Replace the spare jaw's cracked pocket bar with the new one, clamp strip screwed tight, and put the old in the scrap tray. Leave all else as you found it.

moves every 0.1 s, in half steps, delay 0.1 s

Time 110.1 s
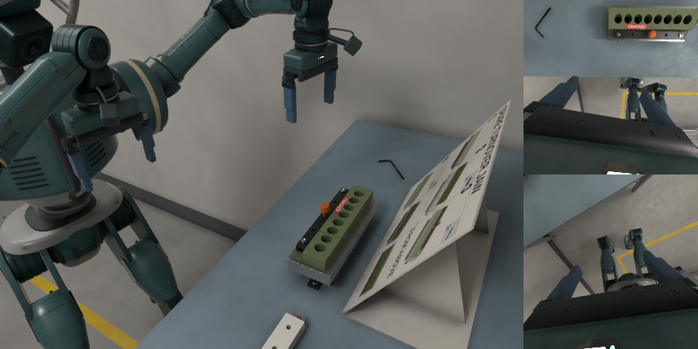C534 R433592394500600500428500431110e396567334 L521587438500600500428500431110e481545501

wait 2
L500502500500502500500
L501502502502508499500
L501504502501512497500
L501506502503516497500
L502508504503520497500
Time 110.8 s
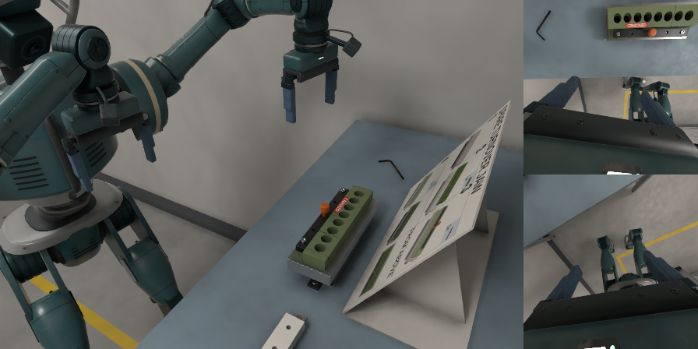C534 R433592394500600500428500431110e396567334 L521588439502600500424502436110e481545501

L504510505504526494500e497498503
L504512505504530494500e495498504
L504512505506534493500e497500503
L506512504507538490500e498504505
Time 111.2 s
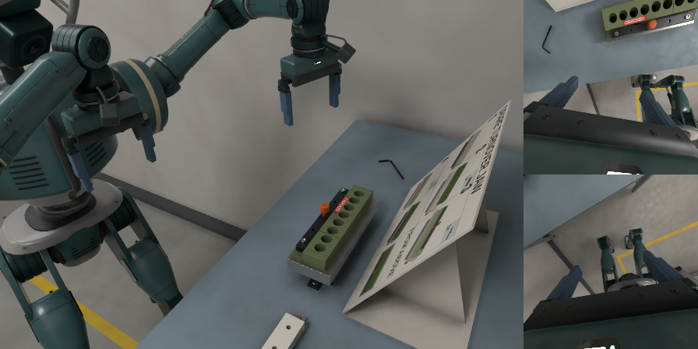C534 R433592394500600500428500431110e396567334 L522590440506600503412507453110e480546502

L508512503506544489500e498504510
L514508502505548487500e497506512
L521504497503552479500e494508516
L532494488499558470500e493514523
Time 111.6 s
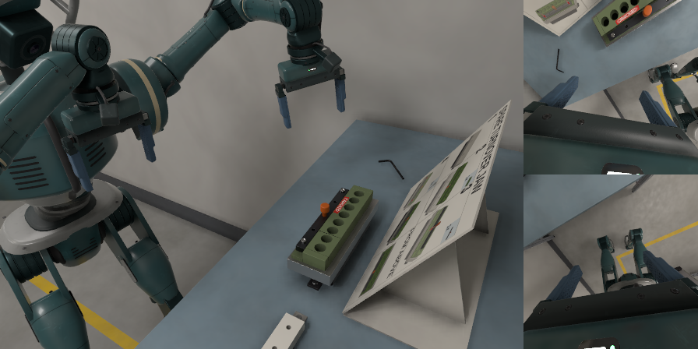C534 R433592394500600500428500431110e396567334 L525592440520598502403520491110e480547505

L546470475492564453500e489520534
L556440459484566437500e488530541
L553410447480564428500e489538543
L539384441481562419500e490542540
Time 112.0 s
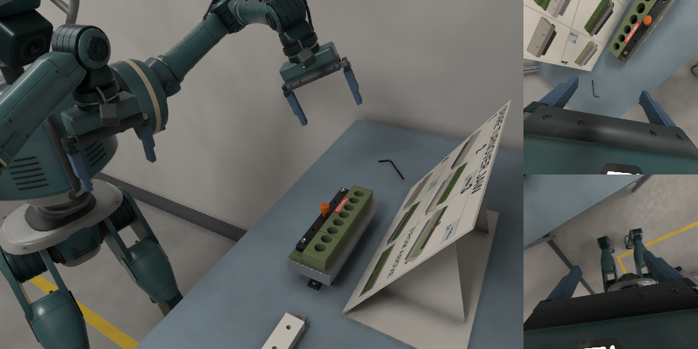C534 R433592394500600500428501431110e396567334 L536580432556579476426561530110e477553513

L519362441483560409500e492548536
L498346442486558403500e495552533
L480348452492550400500e500552524
L476370467499538402500e502550519
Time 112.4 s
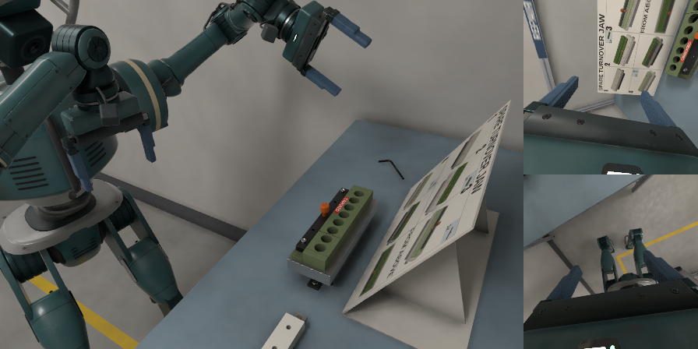C534 R433592394500600500428501431110e396567334 L537552421576534444489591540110e476563519

L484408479506526412500e503546516
L493442484511518423500e506540508
L497470484516512429500e508536503
L489488476520510429500e509534500
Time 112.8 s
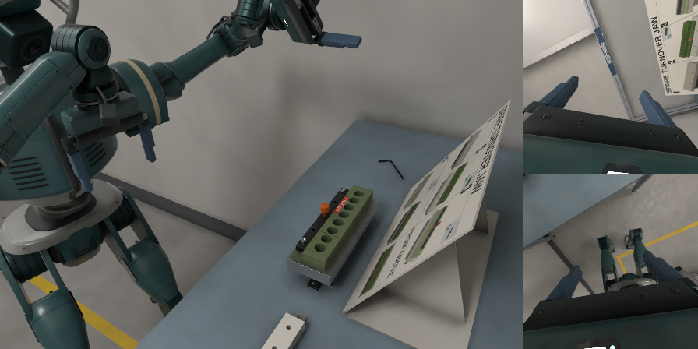C534 R433592394500600500428501431110e396567334 L534534416570486430558569543110e477571521

L477502469523512430500e510534498
L462508460526516431500e511532495
L443512453527520428500e514530492
L423520447530524425500e514528492
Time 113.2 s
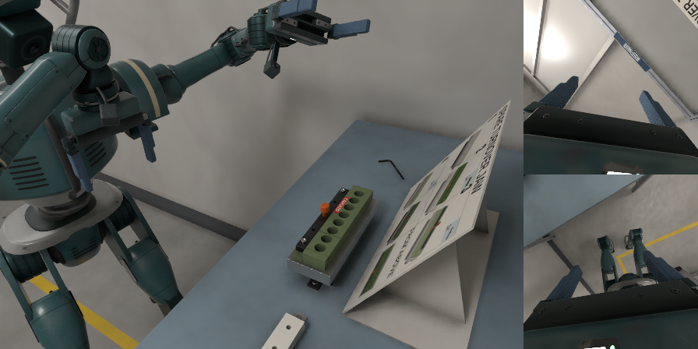C534 R433592394500600500428501431110e396567334 L526535408549468419587521544110e479578521

L404524445530526421500
L388532448532530415500
L375544454535532407500
L373558463537532402500
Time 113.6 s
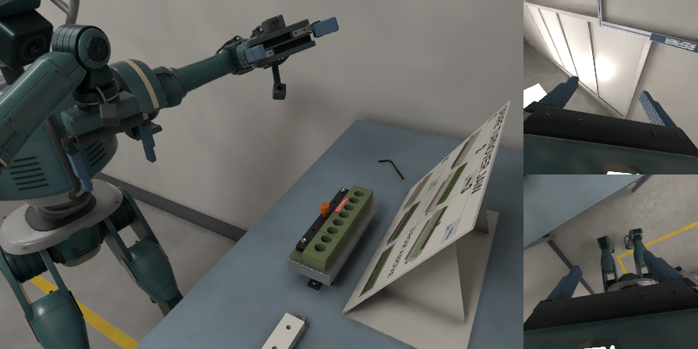C534 R433592394500600500428500431110e396567334 L502542396509472404586453522110e482582518

L379574476535534398500
L397588490535532398500
L415596501536530400500
L437602511536528405500
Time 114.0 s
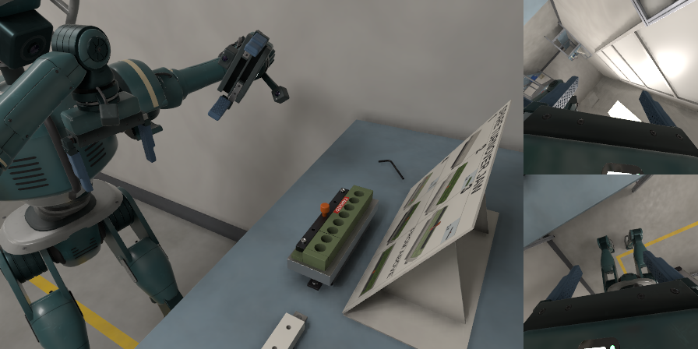C534 R433592394500600500428500431110e396567334 L479560393477506403529405488110e483584516

L461602520535528409500e507502492
L483596525536524415500e508502490
L501588530534522421500e509504487
L516580535533520428500e508506490
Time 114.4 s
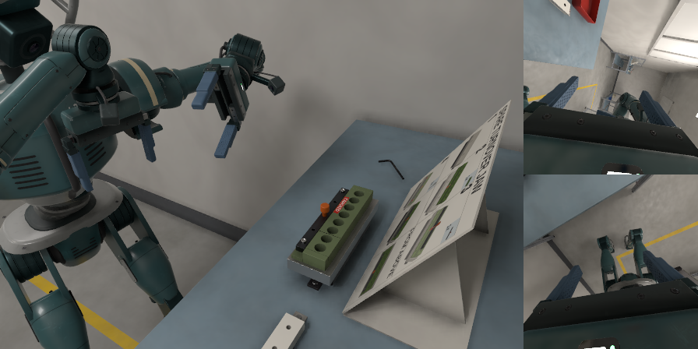C534 R433592394500600500428500431110e396566334 L474579397476542412470411466110e485584515

L527568536533518432500
L534556537533514437500
L538544535530512445500
L540534535528510450500
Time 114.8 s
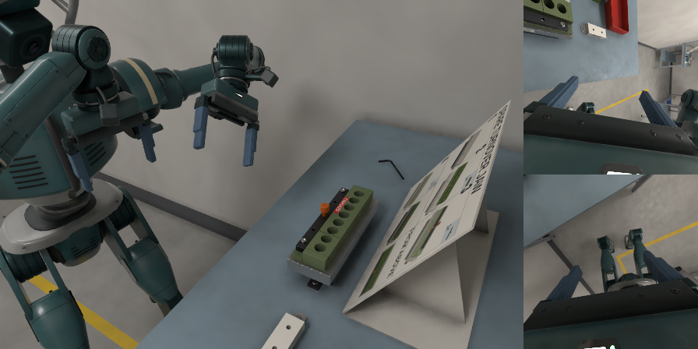C534 R433592394500600500428500431110e396566334 L480593404495569428428448454110e486585513

L539524533527506457500
L536518532525504462500
L530512528521504469500
L526508523517504475500
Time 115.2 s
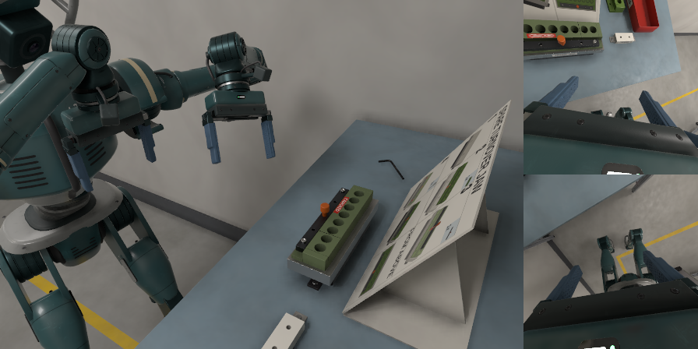C534 R433592394500600500428501431110e396566334 L488598411516580442415482451110e488586511

L522504519512502479500
L517502514510500484500
L511500510507500490500
Le497486503
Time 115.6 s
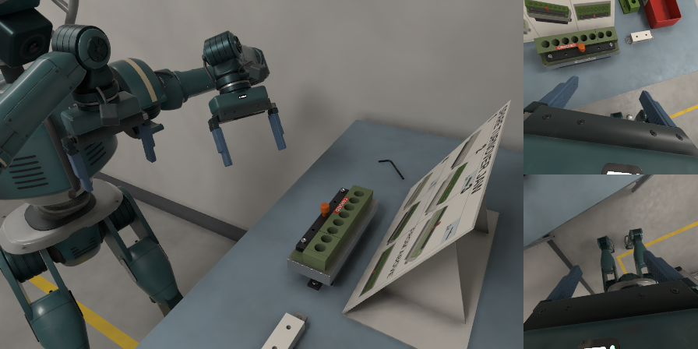C534 R433592394500600500428500431110e396566334 L493599415527582449413499451110e488586510

L501500502502500499500
hold
Le494490507
Re498500501 Le486464517
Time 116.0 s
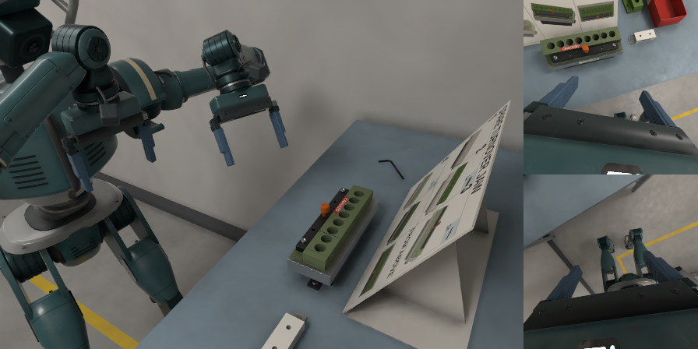C534 R433592394500600500428500431110e396566334 L493599416528582450413500451110e488585510

L500500500
hold
B501501502
B506504510
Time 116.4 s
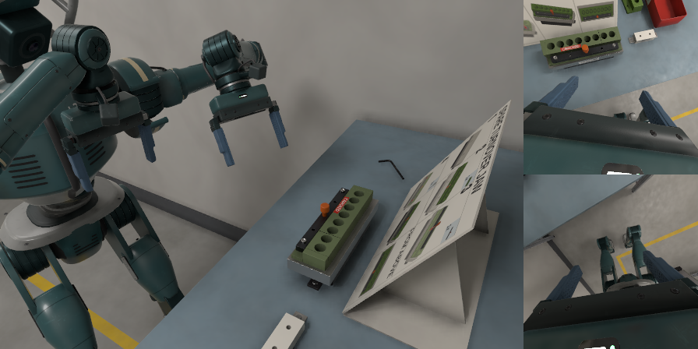C534 R433592394500600500428500431110e397566334 L493599415528582450413500451110e487581512

B513508521
B520513533
B526518543
B531522553
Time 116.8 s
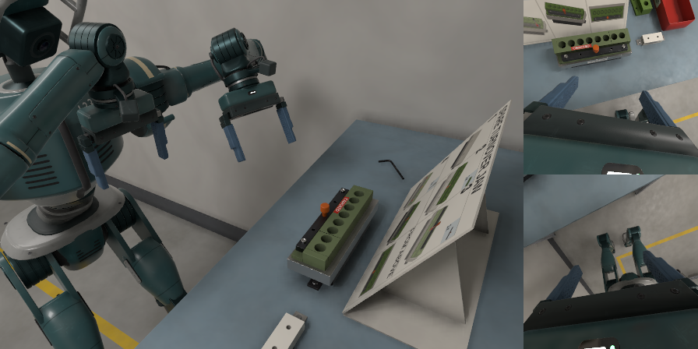C534 R443592397500600501433501425110e415566335 L501599423532582452417500445110e488581521

B535525561
B539528568
B542531573
B543532576
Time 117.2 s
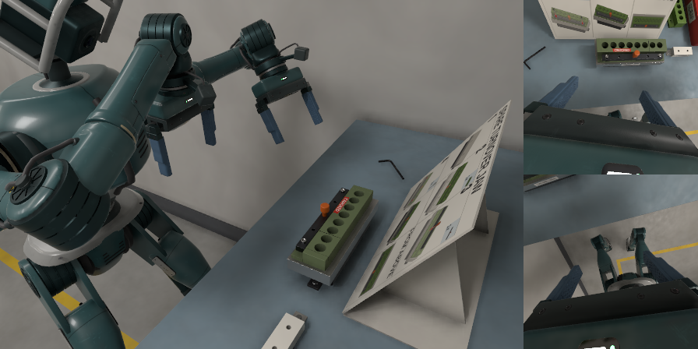C534 R469592408500600501449501414110e455566342 L521599444540582459429500430110e489581539

B544533577
B544533577
B543532574
B541530571
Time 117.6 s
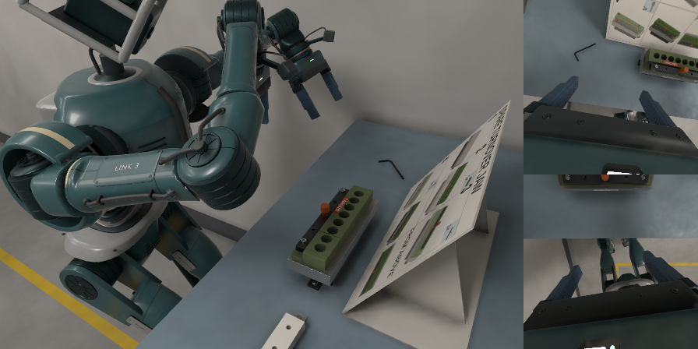C534 R500592431500600500473500404110e498566361 L540599480549582471449500414110e486581560

B537527565
B532523557
B527519548
B522515538
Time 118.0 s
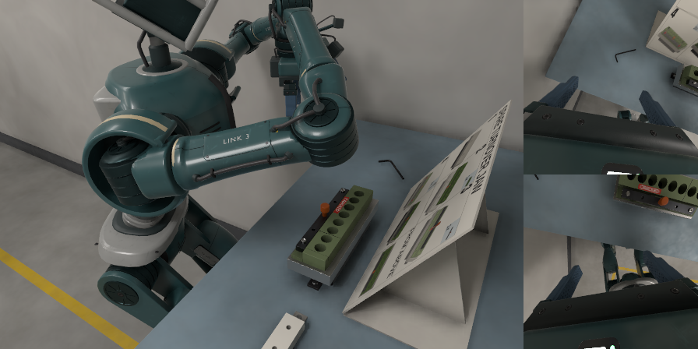C534 R515592449500600500489500401110e527566381 L547599503553582479464500407110e480581575

B516511527
B510506516
hold
hold
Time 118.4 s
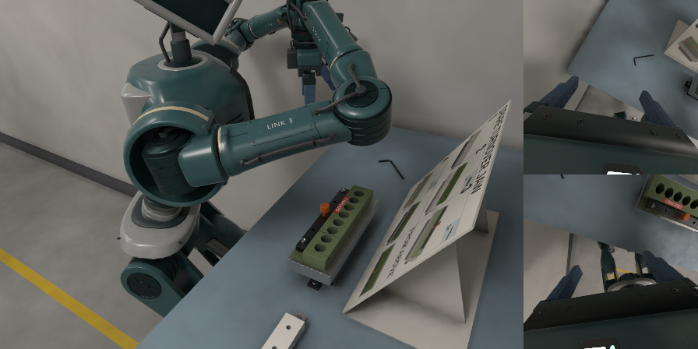C534 R521592457500600500496500400110e536566388 L549599514555582483471500404110e478581580

hold
hold
hold
R521510501500514500460e497490490
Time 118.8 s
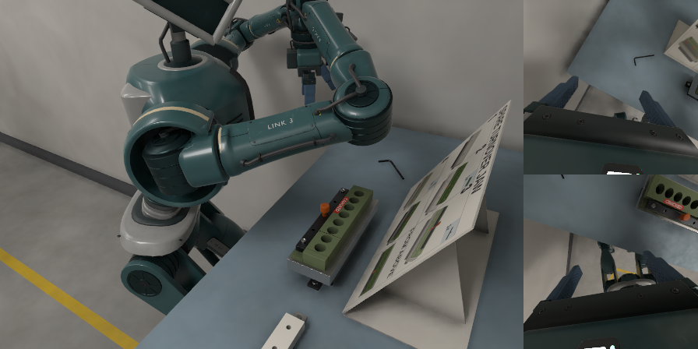C534 R521592457500600500496500400110e535566388 L549599514555582483470500404110e478581579

R543522504500530500460e494478481
R566532506500544500460e491468478
R582540507500554500460e488464479
R596546510500564500460e494484494
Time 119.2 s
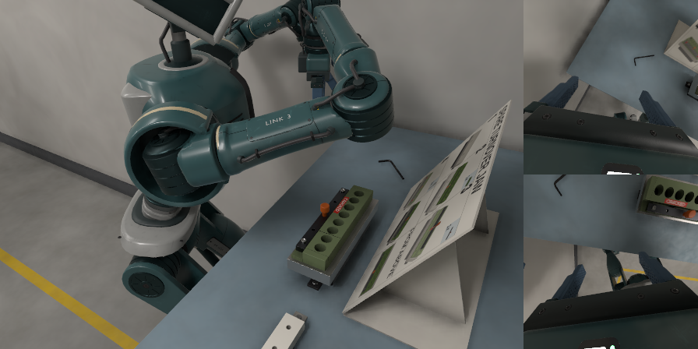C534 R531597458500600500471500404087e534560384 L549599514555582483470500404110e478581579

R602548510500568500460e503508510
R602550510500568500460
R602550510501568498466
R602552512501570498500
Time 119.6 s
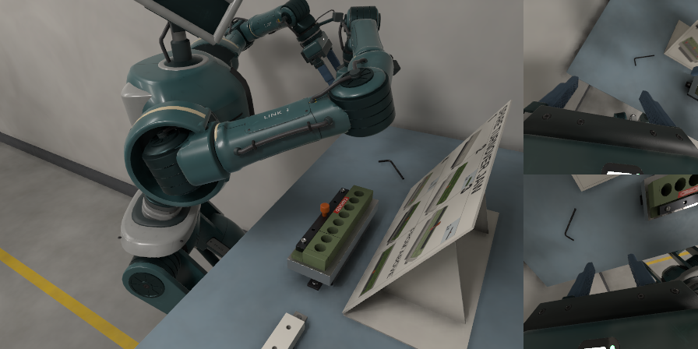C534 R553608460499600500429499430051e535563388 L549599514555582483470500404110e478581579

R602550512500570500500
R598550511500566500500
R590552510501562498500
R567554508501546498500
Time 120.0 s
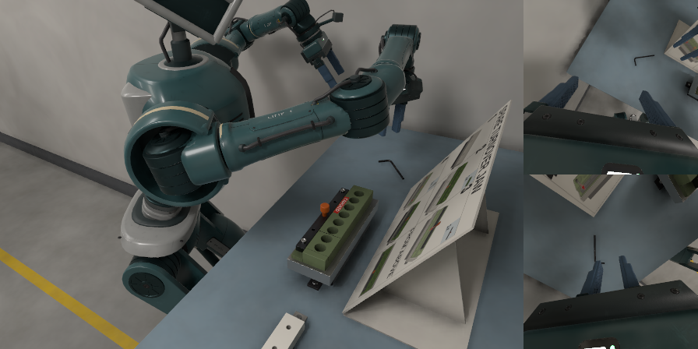C534 R575619462499600500404499474031e535570400 L549599514555582483471500404110e478581579

R542554506501528498500
R520556503501514498500
R508560503
R502554501
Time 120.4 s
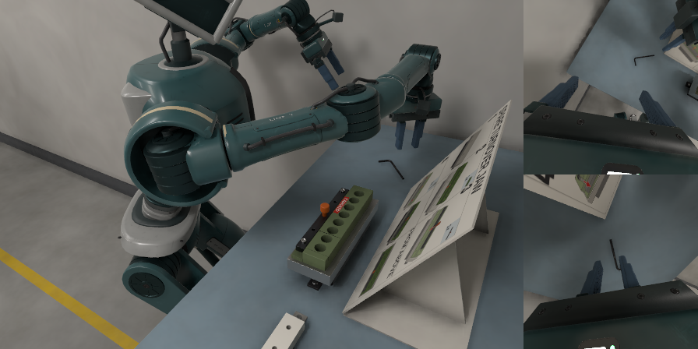C534 R583631463500600500400500493031e536577404 L549599514555582483470500404110e478581579

R499544502
R500524500
R500508500
hold
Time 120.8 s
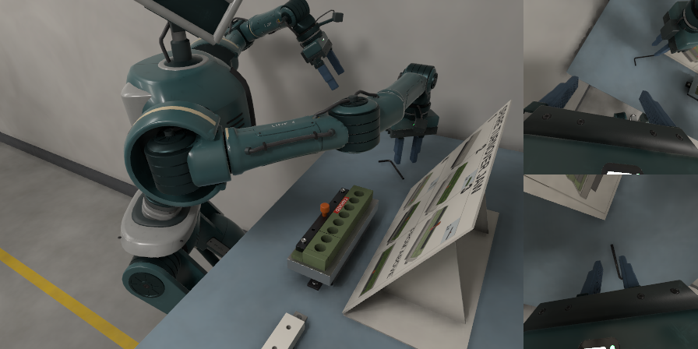C534 R583638463500600500400500492031e536580404 L549599514555582483470500404110e478581579

hold
R495518502
R490534505497500501500
R490538505
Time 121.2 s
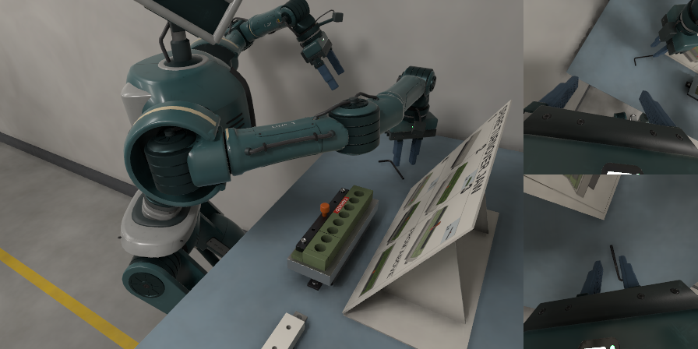C534 R582642463500600500400500493031e536582404 L549599514555582483470500404110e478581579

R494532504
R497528501
R500524500
R500514500
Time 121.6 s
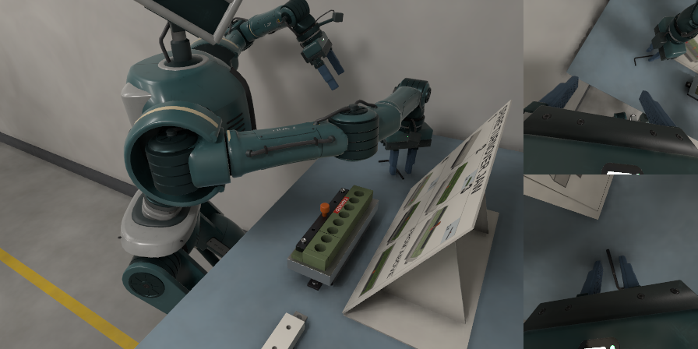C534 R582648464500600499400500493031e536585405 L549599514555582483470500404110e478581579

hold
hold
R498504499500498500470
hold
hold
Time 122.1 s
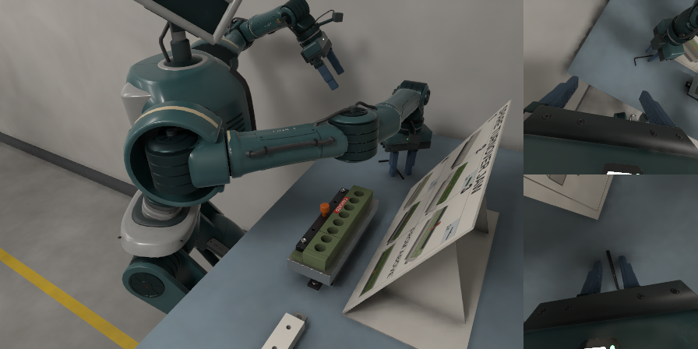C534 R582648464501600499400501492025e536585404 L549599514555582483470500404110e478581579

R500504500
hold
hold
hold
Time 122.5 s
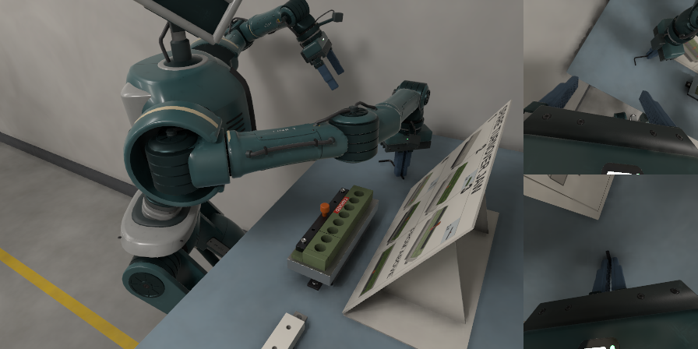C534 R582648464500600500400500492005e536585404 L549599514555582483470500404110e478581579

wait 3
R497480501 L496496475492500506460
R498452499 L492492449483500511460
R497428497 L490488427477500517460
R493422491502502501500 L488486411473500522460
